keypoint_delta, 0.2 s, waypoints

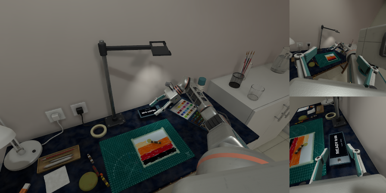R 66 703 755, -76 60 -25, -33 -2 94, 72. L -116 195 -83, 27 18 95, 96 -10 -26, 144. Camera 1512, 0 62 78, 100 0 0

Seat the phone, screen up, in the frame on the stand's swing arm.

R493445457494503523508501488 L500500500500500500500500500
